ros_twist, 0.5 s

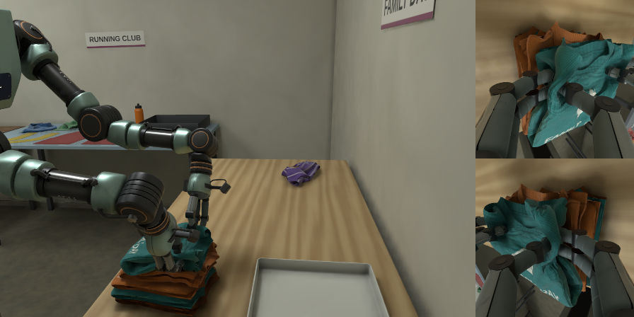R 620 -26 127, -1 55 -83, 1 -83 -55, 2, tips 0 -10 143, 12 9 145, -12 10 145. L 617 100 126, 1 -51 -86, 1 -86 51, 1, tips 0 9 143, 12 -10 145, -12 -9 145. Base. Camera 939 -704 565, -23 93 -28, 97 24 -3

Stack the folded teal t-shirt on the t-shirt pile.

right_twist: {linear: {x: 0.013, y: 0.000, z: -0.018}, angular: {x: -0.05, y: -0.01, z: 0.01}}
right_gripper: {position: 0.000}
right_thumb: {thumb_x: 0.000, thumb_y: 0.000, thumb_z: 0.000}
right_index: {index_x: 0.000, index_y: 0.000, index_z: 0.000}
right_middle: {middle_x: 0.000, middle_y: 0.000, middle_z: 0.000}
left_twist: {linear: {x: 0.013, y: -0.001, z: -0.018}, angular: {x: 0.02, y: 0.01, z: 0.00}}
left_gripper: {position: 0.000}
left_thumb: {thumb_x: 0.000, thumb_y: 0.000, thumb_z: 0.000}
left_index: {index_x: 0.000, index_y: 0.000, index_z: 0.000}
left_middle: {middle_x: 0.000, middle_y: 0.000, middle_z: 0.000}
cmd_vel: {linear: {x: 0.000, y: 0.000}, angular: {z: 0.000}}
